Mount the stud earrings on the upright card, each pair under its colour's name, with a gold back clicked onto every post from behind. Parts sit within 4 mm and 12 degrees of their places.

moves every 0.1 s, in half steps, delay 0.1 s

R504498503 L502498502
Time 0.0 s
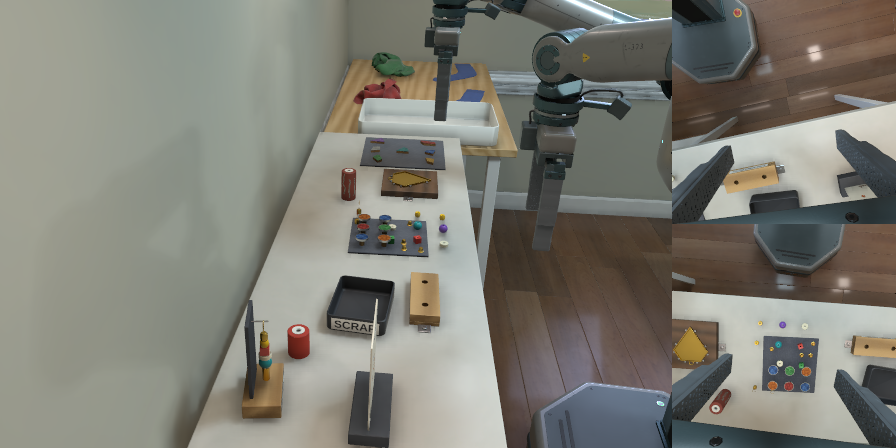C528 R557606583500600500482500402128e604552652 L581620475500600500482500402128e636535413

E490502
E464506
E431511
L504498501 E404515
E395517
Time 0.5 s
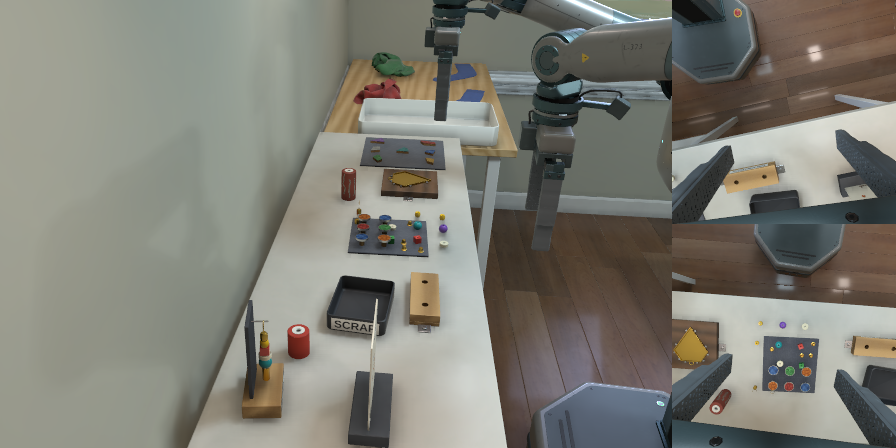C528 R557606583500600500482500402128e604552652 L580620475500600500482500402128e636535413

E408515
E439510
hold
hold
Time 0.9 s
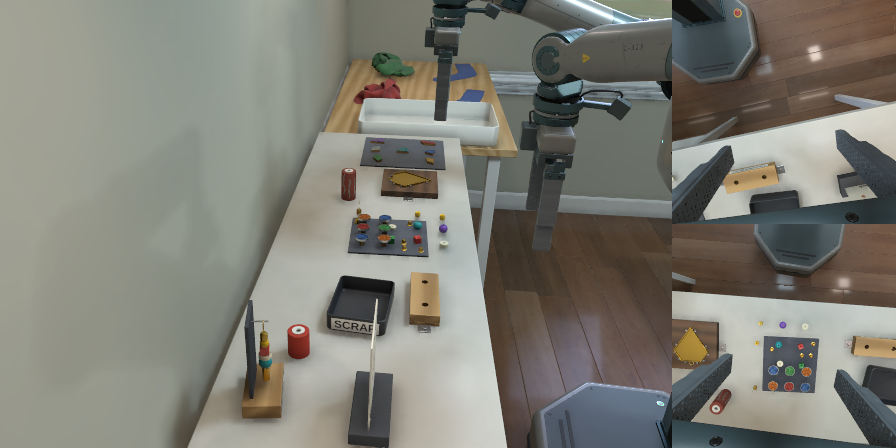C528 R557606583500600500482500402128e604552652 L581620475500600500482500402128e636535413

hold
hold
R503498501
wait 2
L502498499501500502500
L499500496503498503500
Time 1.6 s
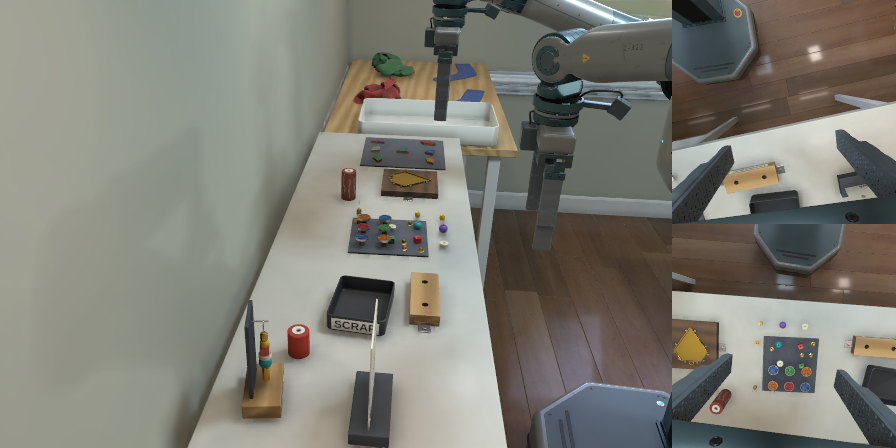C528 R557606583500600500482500402128e604552652 L581620475500600500482500402128e636535413

L495504491506496506500
L489510487510494509500e519528476
L485516482513492512500e526540467
L480522480516492515500e532554459
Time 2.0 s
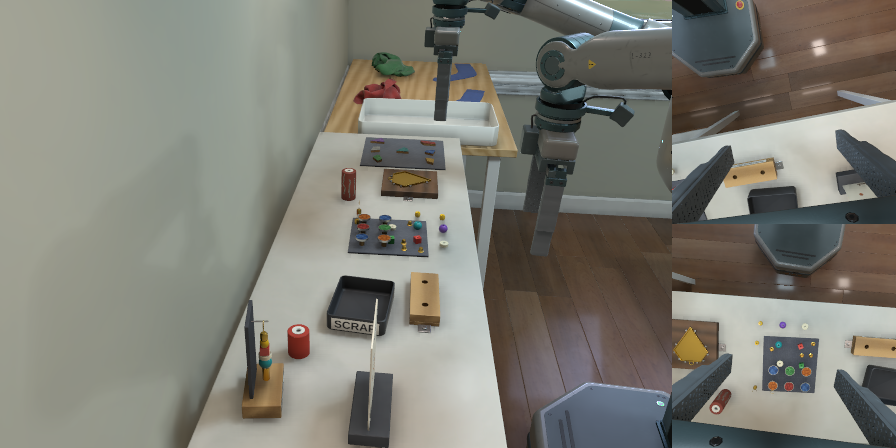C528 R557606583500600500482500402128e604552652 L579621473497600504484504401128e638538410

L475526479519490518500e537572450
L472532482525490521500e538590448
L469538490527490522500e537598450
L465542502530492523500e532614452
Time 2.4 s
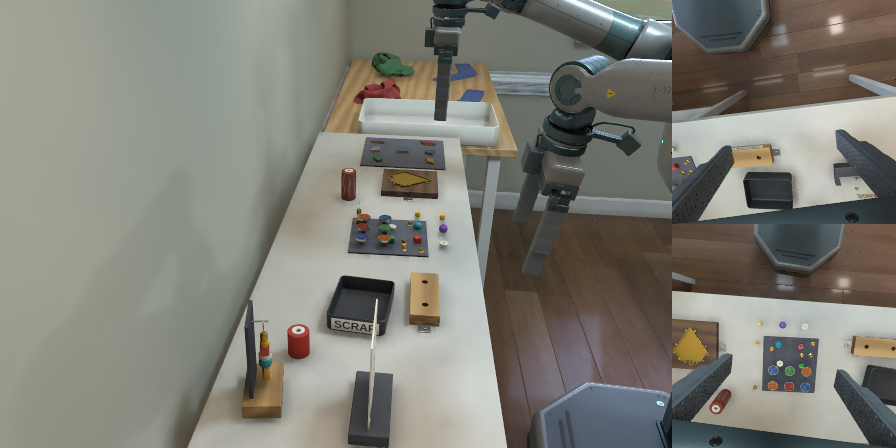C528 R557606583500600500482500402128e604552652 L575626470486598515489514402128e645549402

L461546516530494525500e525622459
L460544531532498524500e517630466
L459544545532500524500e506634476
L457538558532502524500e493632488
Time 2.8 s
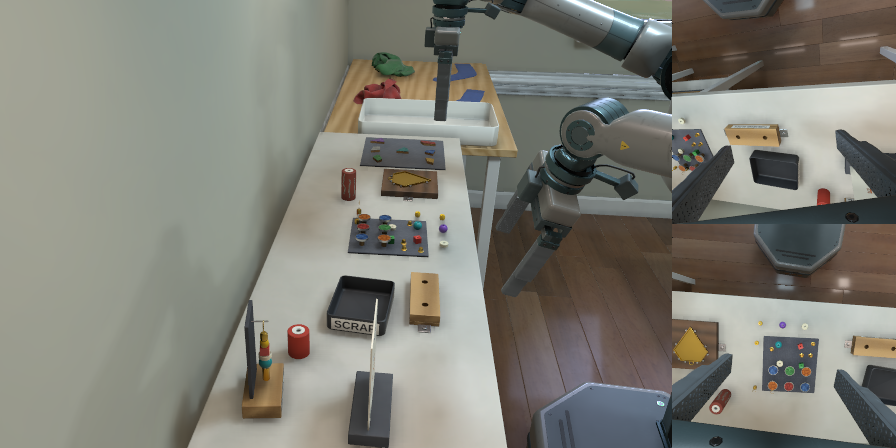C528 R557606583500600500482500402128e604552652 L569633471475592530489528405128e650569395

L460534570530504523500e485634495
L463526579530506523500e479628506
L467518584527508522500e472620512
L469512586524508519500e468604516
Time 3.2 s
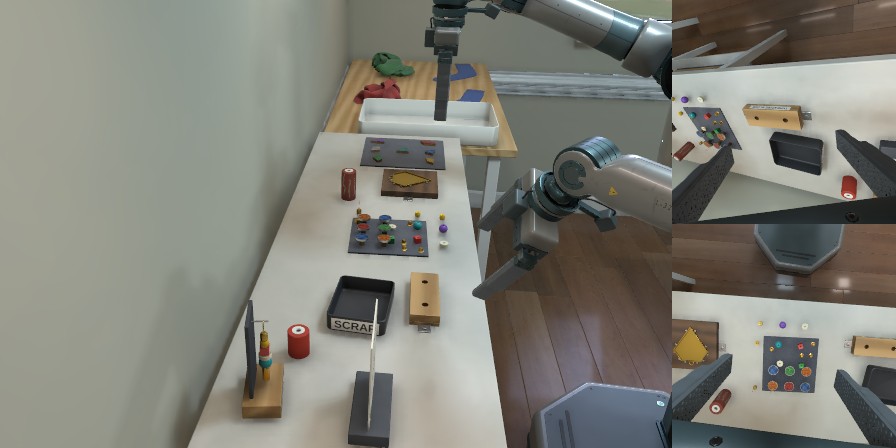C528 R557606583500600500482500402128e604552652 L561639483463580547482544412128e648589393

L474504582521508518500
L480500573518508515500
L487498558515506512500e473558520
L492496543509504507500e480540514
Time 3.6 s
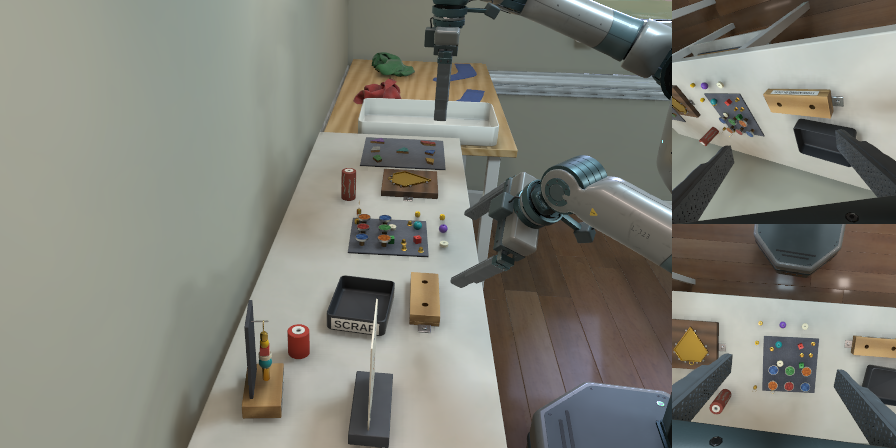C528 R556606583500600500482500402128e604552652 L556641496459570558473552419128e643604396

L496496525506502504500e486522509
hold
hold
hold
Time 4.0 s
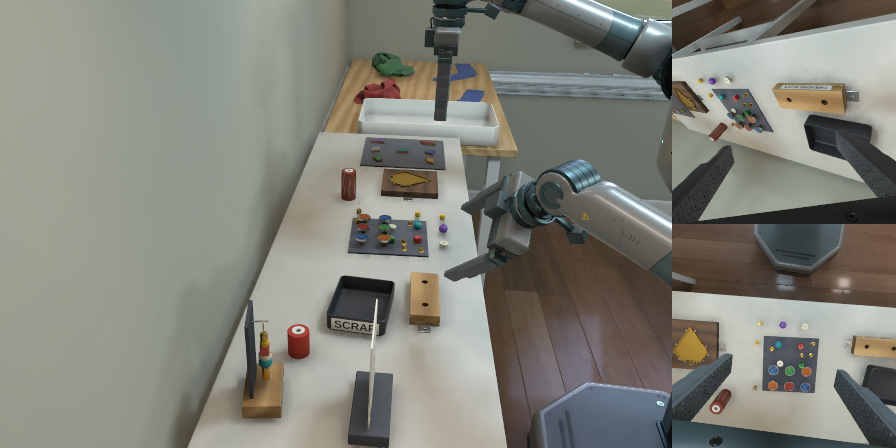C528 R557606583500600500482500402128e604552652 L555641500458567561471554421128e641609397

hold
hold
L505496502
hold
L505494502
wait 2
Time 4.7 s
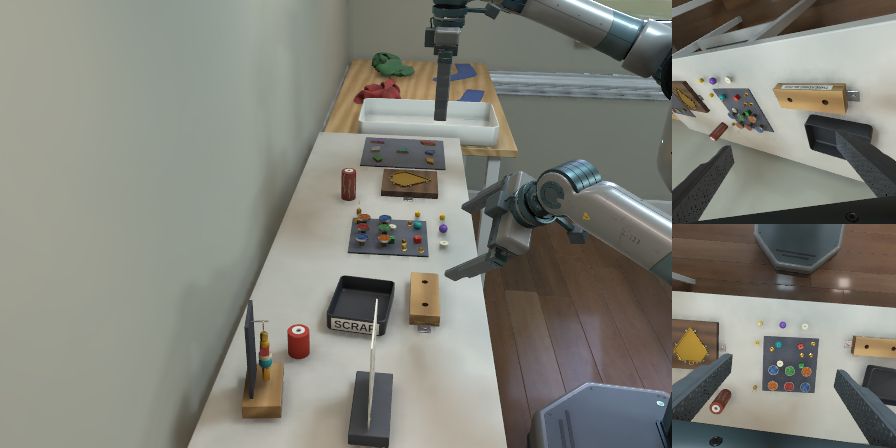C528 R557606583500600500482500402128e604552652 L556640500458567561471554421128e641609397

hold
R495520504498510494460 L498510524493498505460
R487542505496520489460 L491520550486494507460
R476568509494532483460 L482532579479492512460
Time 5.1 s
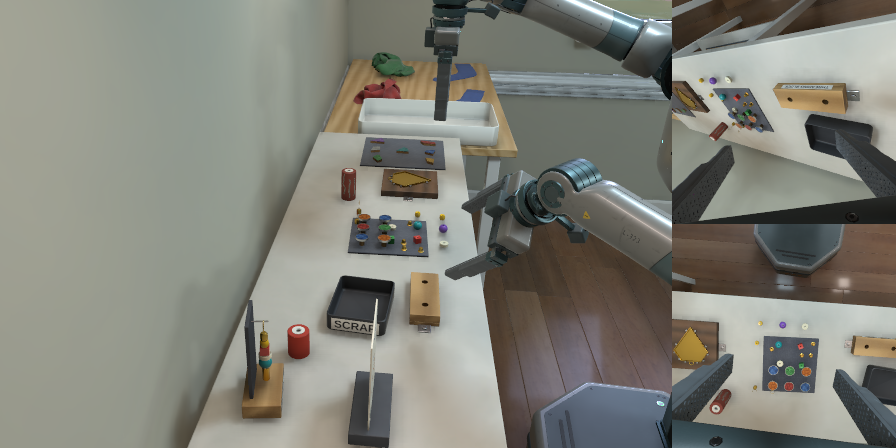C528 R556606583501600500481500402110e604553652 L556640500457567561471553421114e641609398

R467582510493538481460 L475538596478490515460
R464594511492542479460 L471542608478490516460
R464600511490544478481 L472544617479488518463
R462606512488544479500 L472546621479488518500
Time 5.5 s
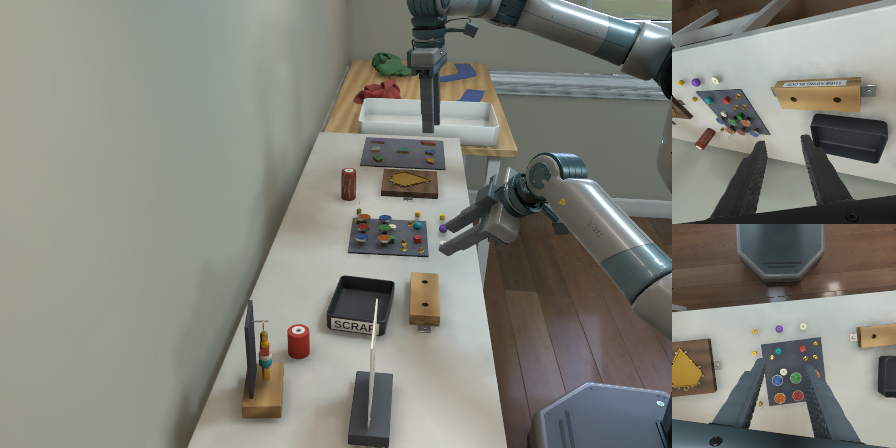C528 R551619584511599495462500407046e600561651 L552647514450571550471542414043e625628411

R459610515487544481500 L471546625480488520500
R457614516487544481500 L470548628480488520500
R455614516485544482500 L470548628480488522500
R456612514483546483500 L471548625480488522500
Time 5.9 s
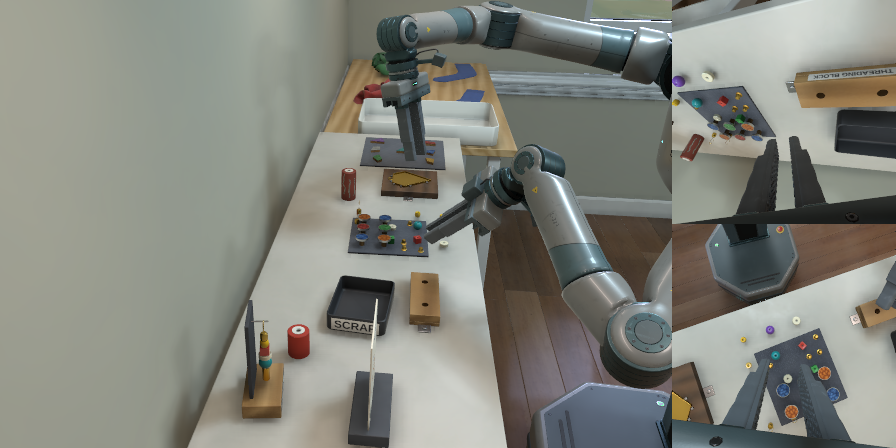C528 R544637586521597485441500420036e597575650 L547655534440570539474529408015e609645435

R458608513482546485500e493580492 L472548621482488521500
R462602512483544487500e495578491 L474546616482486519500
R464594513483542487500e498574490 L477542606483486519500
R468580512483538489500 L481538594483484517500
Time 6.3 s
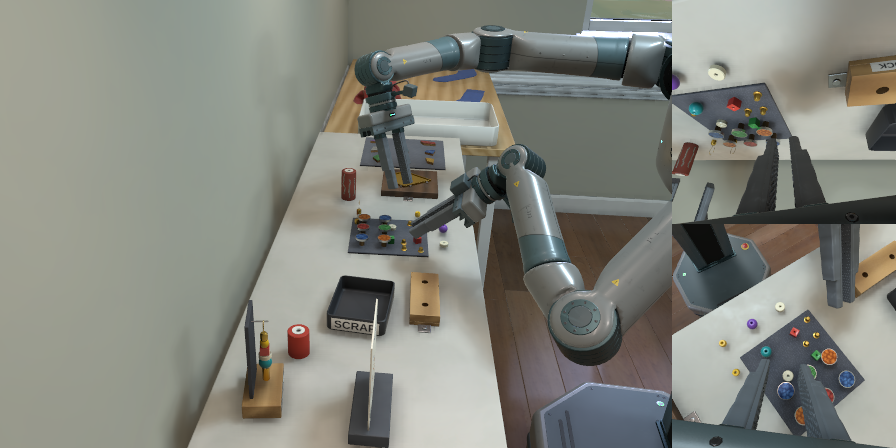C528 R537655588524592470422500437036e596588649 L541663554430566527478516404015e601656461

R472566510484534491500 L484532578484484514500
R481548507488526496500 L489524557484482510500
R489532504493518498500 L494514536486482507500
L498506518489486504500
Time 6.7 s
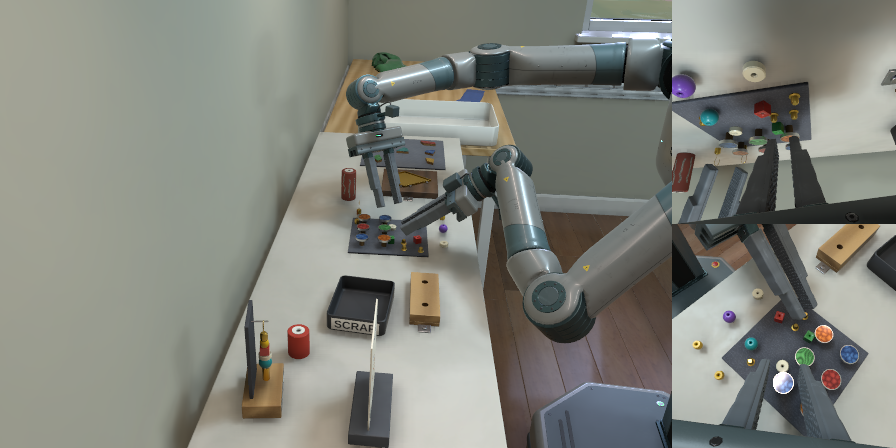C528 R532667590523587457411500454036e596599649 L538670568423562514486505401015e599661481

hold
hold
R504498499500500500500
hold
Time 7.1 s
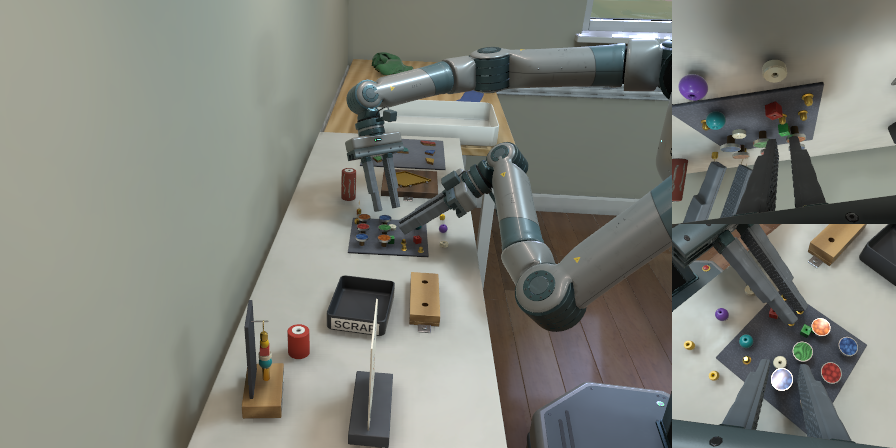C528 R531669590521587455409500457036e597600649 L538671570421561506492500400015e598661488

hold
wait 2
R506496498 L499498498
hold
hold
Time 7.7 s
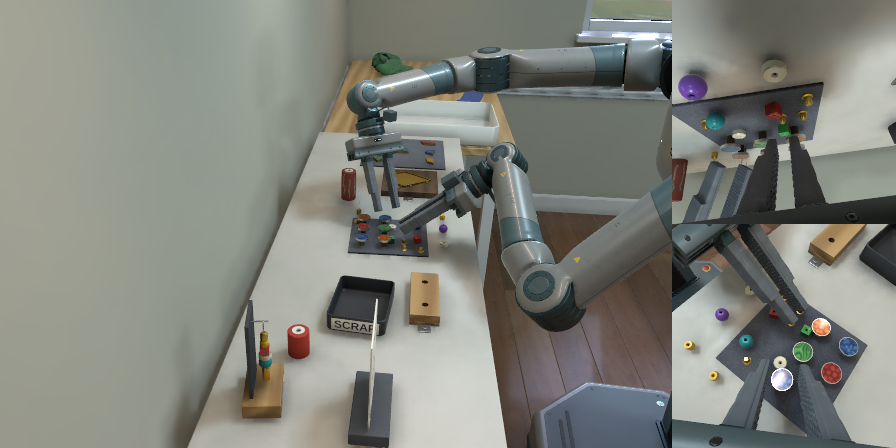C528 R531669590521587455410500457036e597600649 L538671570421561506492500400015e598661488

R503496501
R503496501
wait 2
R504506499 L502510499
R502516499 L503522497
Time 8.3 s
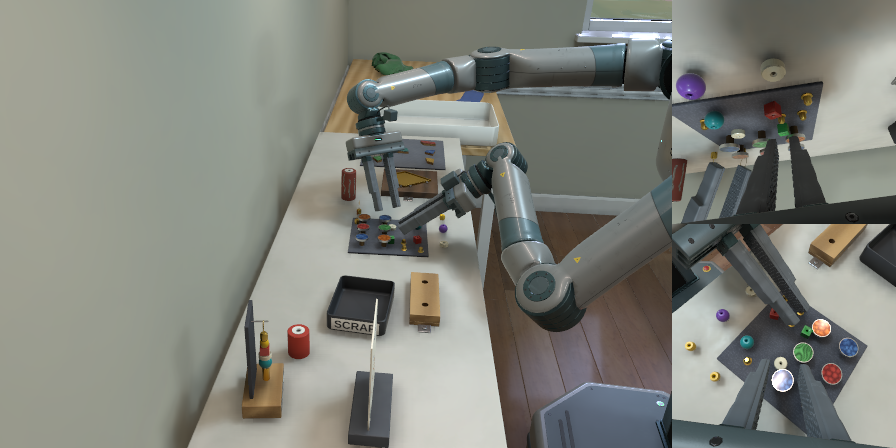C528 R531669590521587455410500457036e597600650 L537671570421561506492500400015e598661487

R502526499 L503532497e509508488
R502528499 L503532497
R503522497 L502526499
R502514499 L502518499
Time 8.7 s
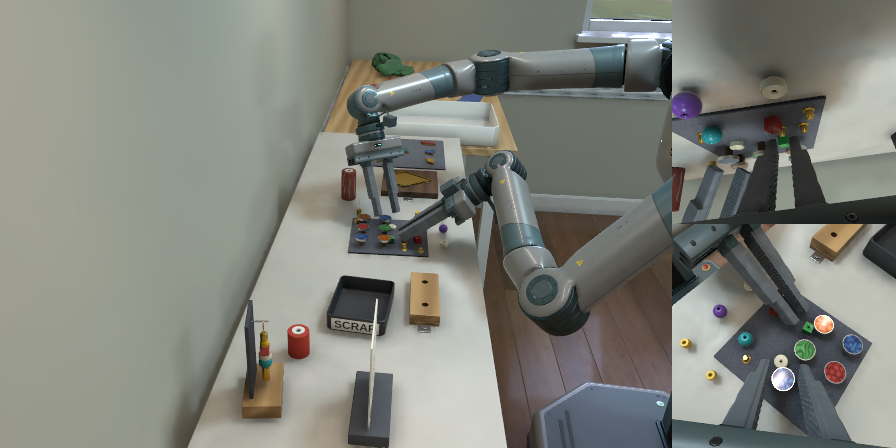C528 R531673590521587455410500457036e597602649 L537676570421561506492500400015e599662486

R502506499
hold
hold
hold
R502498499498500501464 L502498499500500500485
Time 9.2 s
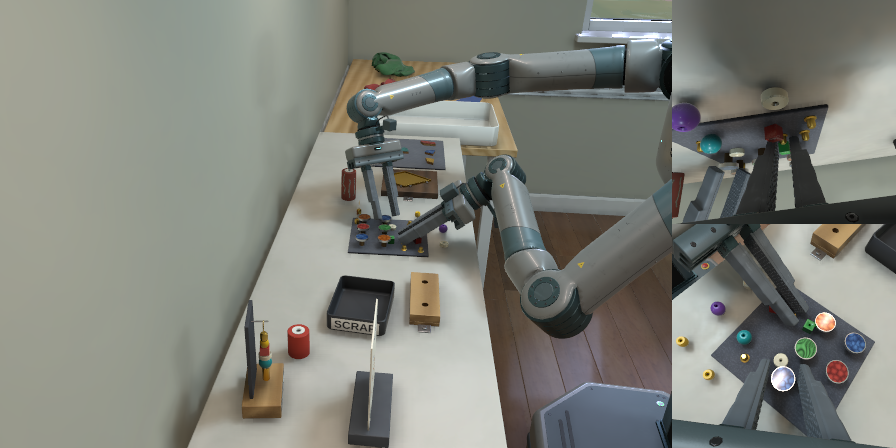C528 R531675590521587455410500457036e597603648 L537677570421561506492500400015e600663485

hold
hold
R504498501500500500500
R504496501
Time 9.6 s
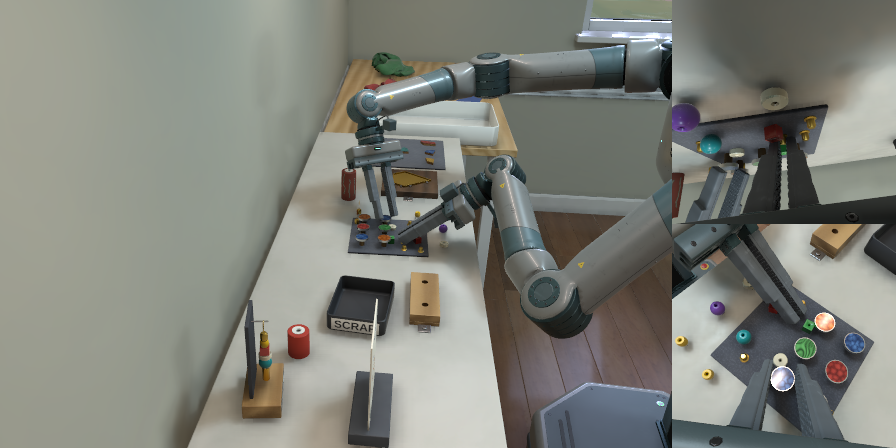C528 R531675590521586454410499457029e597604648 L537677570421561506492500400008e600663485

R504488501 L502486499
R504478499 L502472499
R504460499 L503450501
R504446499503500501500 L501430497499500498500
R511430494507498508500 L500414483498502490500e462458505
